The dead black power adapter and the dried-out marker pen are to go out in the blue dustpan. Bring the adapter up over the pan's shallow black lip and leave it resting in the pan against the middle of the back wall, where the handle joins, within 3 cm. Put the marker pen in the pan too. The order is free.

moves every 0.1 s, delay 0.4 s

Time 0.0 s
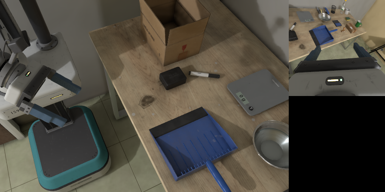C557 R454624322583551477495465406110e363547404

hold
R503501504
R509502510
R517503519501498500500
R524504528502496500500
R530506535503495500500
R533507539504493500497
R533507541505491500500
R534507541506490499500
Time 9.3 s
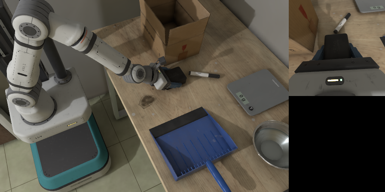C557 R529713410574557535543500410075e417615387

R500491499
R500481498
R499472490500504500500
R499469481500509501500
R500475474500513502500
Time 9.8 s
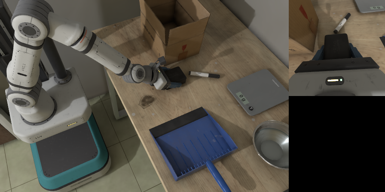C557 R529712410574557535543500410075e417615387

R500485470499516503500
R500494470499518503500
R500497473500518503500
R499500475500518503500
R500501475500518503500
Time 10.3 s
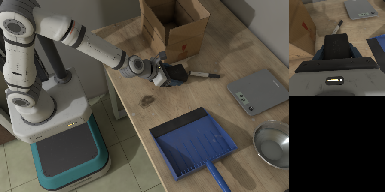C557 R529700403577558527533500406075e408611387

R499501476500518502500
R500501477499518502500
R500501478499518501500
R500501478499518500500
R501501478499518499500
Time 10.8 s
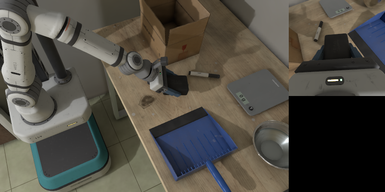C557 R530699388578563501501501400075e405610387

R501501478499518499500
R501501478499518499500
R501501479499518499500
R502501479499519498500
R503502479499519498500
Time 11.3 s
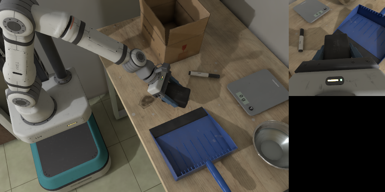C557 R530700376573564475469499405075e408611388

R503502478498518498500
R503502477498518498500
R504502477498518498500
R505502476499518497500
R507504472498518497500
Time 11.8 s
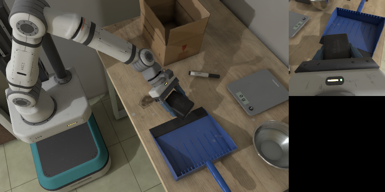C557 R531702365561562451439499421075e416615389

R510505468498517498500
R514507464499512499500
R515507462499507499500
R513506469
R509504480
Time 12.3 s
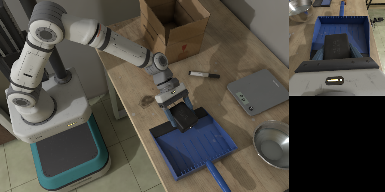C557 R534704352544558432416500446075e427621388

R504500490500500500500
R501499497
hold
R500499501
R500499500
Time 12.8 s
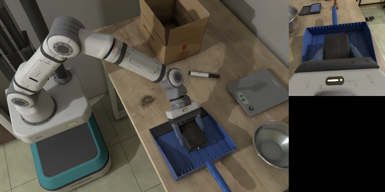C557 R541708335536557426410500457075e438628383

R503501495
R506504489
R509506484
R509507482
R508505485
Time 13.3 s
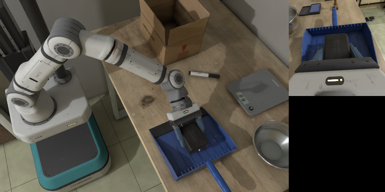C557 R541708334536557426410500457075e438629382

R505503489
R504501493
R502501495
R501501497
hold
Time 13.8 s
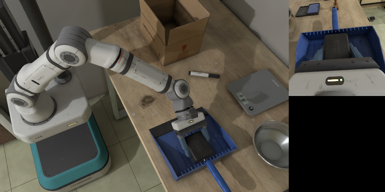C557 R546711326536557426410500457075e442633379

hold
R500500500
R500502500500500500522
hold
hold
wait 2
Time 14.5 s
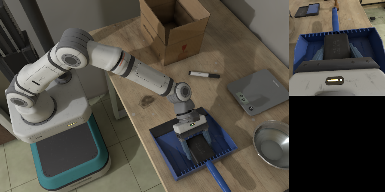C557 R547712325536557426410500457075e443634378

hold
hold
hold
R497492505
R494483512
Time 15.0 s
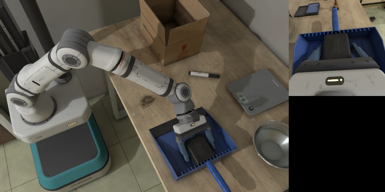C557 R547713324536557426410500457097e444634377

R492473523500499500500
R492468531500497500497
R495469539500491500500
R499474543500486500500
R504483542500483500495
R507491539500481500491
